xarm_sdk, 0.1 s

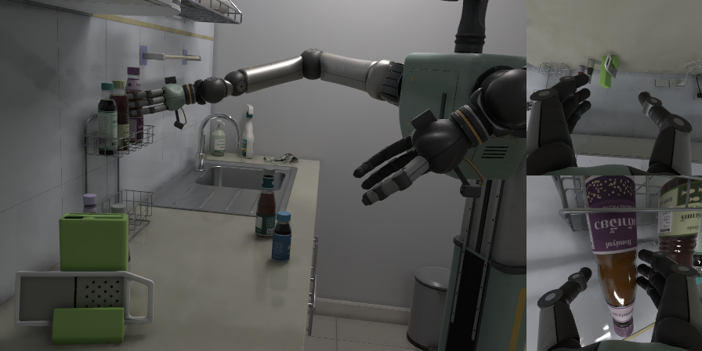R 804 -441 355, 98 3 -21, -2 100 4, 68, tips 0 -44 145, 23 43 146, 0 43 147, -23 42 147. L 450 380 323, 70 -32 -64, 41 91 0, 72, tips 0 46 145, 23 -45 147, 0 -44 147, -23 -44 147. Base. Camera 797 1054 502, -25 -94 -22, -97 24 6
right.set_servo_cartesian([804.1, -440.8, 355.3, 169.3, 77.9, 170.9])
right.set_gripper_position(461)
right.move_thumb(0.0, -43.6, 144.7)
right.move_index(23.0, 42.6, 146.3)
right.move_middle(0.0, 42.6, 146.8)
right.move_ring(-23.0, 42.0, 146.6)
left.set_servo_cartesian([450.1, 379.5, 322.9, 179.8, 50.1, 155.4])
left.set_gripper_position(486)
left.move_thumb(0.0, 46.1, 144.8)
left.move_index(23.0, -44.6, 146.7)
left.move_middle(0.0, -43.7, 146.7)
left.move_ring(-23.0, -43.7, 146.8)
base.move(0.0, 0.0, 0.0)

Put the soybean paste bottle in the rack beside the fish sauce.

right.set_servo_cartesian([802.8, -441.8, 356.4, 169.6, 79.4, 183.7])
right.set_gripper_position(465)
right.move_thumb(0.0, -43.8, 144.6)
right.move_index(23.0, 43.2, 146.2)
right.move_middle(0.0, 42.5, 146.8)
right.move_ring(-23.0, 41.8, 146.5)
left.set_servo_cartesian([449.8, 379.6, 323.0, 179.8, 50.0, 155.4])
left.set_gripper_position(489)
left.move_thumb(0.0, 46.0, 144.8)
left.move_index(23.0, -45.0, 146.2)
left.move_middle(0.0, -44.0, 146.7)
left.move_ring(-23.0, -44.5, 146.8)
